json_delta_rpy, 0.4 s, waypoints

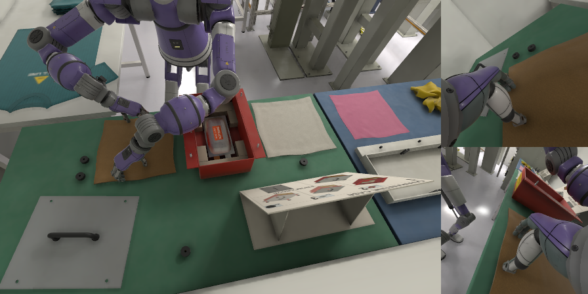R 377 -121 17, 0 2 -100, -5 100 2, 70, tips 15 5 124, 21 89 125, 4 89 125, -13 90 122. L 599 -75 17, 1 -2 -100, -54 84 -2, 70, tips 15 -4 124, 21 -89 125, 4 -89 125, -12 -90 122. Base. Camera 928 256 731, -54 -2 -84, -8 100 2

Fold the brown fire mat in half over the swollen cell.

{"right": {"position": {"x": 0.8, "y": -0.9, "z": -3.0}, "rotation": {"roll": 0.0, "pitch": -0.1, "yaw": 0.0}, "grip": 0.55, "thumb": {"thumb_x": 0.1, "thumb_y": 6.1, "thumb_z": 0.0}, "index": {"index_x": 0.1, "index_y": -5.0, "index_z": 0.0}, "middle": {"middle_x": 0.1, "middle_y": -4.9, "middle_z": -0.1}, "ring": {"ring_x": 0.0, "ring_y": -5.0, "ring_z": 0.0}}, "left": {"position": {"x": -0.1, "y": 0.1, "z": -3.1}, "grip": 0.55, "thumb": {"thumb_x": -0.1, "thumb_y": -5.0, "thumb_z": 0.0}, "index": {"index_x": 0.0, "index_y": 5.0, "index_z": 0.0}, "middle": {"middle_x": 0.0, "middle_y": 5.0, "middle_z": 1.0}, "ring": {"ring_x": 0.0, "ring_y": 5.0, "ring_z": 0.0}}, "base": {"forward": 0.1, "left": 0.0, "turn_left": 0.0}}
